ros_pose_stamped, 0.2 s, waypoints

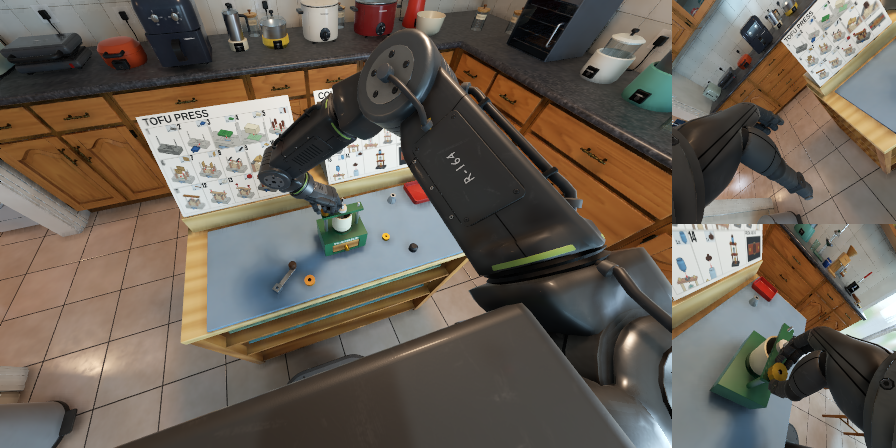R 515 -110 969, 0 0 -100, -10 -99 0, 22, tips 12 22 104, 20 57 105, 5 56 105, -8 33 56, -18 33 50. L 325 488 1186, 0 0 -100, -100 0 0, 81, tips 13 10 103, 18 -89 104, 3 -89 105, -11 -90 102, -24 -88 86. Base. Head -17 54. Camera 122 -19 1464, 56 -17 -81, -29 -96 0
right_pose: {position: {x: 0.5146, y: -0.1097, z: 0.9686}, orientation: {x: -0.999, y: 0.051, z: 0.002, w: 0.000}}
right_gripper: {position: 0.0219}
right_thumb: {thumb_x: 0.0124, thumb_y: 0.0218, thumb_z: 0.1043}
right_index: {index_x: 0.0204, index_y: 0.0566, index_z: 0.1053}
right_middle: {middle_x: 0.0049, middle_y: 0.0561, middle_z: 0.1052}
right_ring: {ring_x: -0.0083, ring_y: 0.0335, ring_z: 0.0557}
right_little: {little_x: -0.0180, little_y: 0.0327, little_z: 0.0499}
left_pose: {position: {x: 0.3254, y: 0.4885, z: 1.1860}, orientation: {x: 0.707, y: -0.707, z: 0.000, w: 0.001}}
left_gripper: {position: 0.0806}
left_thumb: {thumb_x: 0.0126, thumb_y: 0.0103, thumb_z: 0.1033}
left_index: {index_x: 0.0178, index_y: -0.0890, index_z: 0.1043}
left_middle: {middle_x: 0.0034, middle_y: -0.0895, middle_z: 0.1053}
left_ring: {ring_x: -0.0106, ring_y: -0.0901, ring_z: 0.1021}
left_little: {little_x: -0.0237, little_y: -0.0878, little_z: 0.0858}
base: {forward: 0.0000, left: 0.0000, turn_left: 0.000}
head: {pan: -0.299, tilt: 0.949}

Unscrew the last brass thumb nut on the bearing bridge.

right_pose: {position: {x: 0.5139, y: -0.1101, z: 0.9685}, orientation: {x: -1.000, y: -0.004, z: 0.003, w: -0.002}}
right_gripper: {position: 0.0050}
right_thumb: {thumb_x: 0.0134, thumb_y: 0.0313, thumb_z: 0.1026}
right_index: {index_x: 0.0192, index_y: 0.0519, index_z: 0.1043}
right_middle: {middle_x: 0.0050, middle_y: 0.0514, middle_z: 0.1042}
right_ring: {ring_x: -0.0083, ring_y: 0.0335, ring_z: 0.0537}
right_little: {little_x: -0.0175, little_y: 0.0327, little_z: 0.0492}
left_pose: {position: {x: 0.3257, y: 0.4885, z: 1.1859}, orientation: {x: 0.707, y: -0.707, z: 0.000, w: 0.000}}
base: {forward: 0.0002, left: -0.0001, turn_left: 0.000}
head: {pan: -0.295, tilt: 0.948}
